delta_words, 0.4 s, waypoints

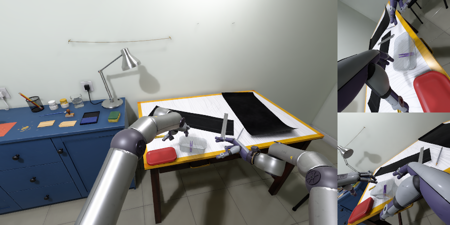R 259 613 602, -92 34 21, 22 0 97, 106, tips 16 -12 136, 28 115 137, 6 116 138, -11 30 88. L 39 620 698, -22 92 32, -90 -6 -44, 106, tips 17 21 131, 29 -121 134, 6 -122 134, -18 -121 131. Camera 1464, 0 55 84, 100 0 0

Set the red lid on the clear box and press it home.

R right 0t500499500i500500500m500499499r500500500 L left 57 up 1 near 4 tipnear 4 ccw 20 tipright 1t500497501i499504501m500504502r500501500
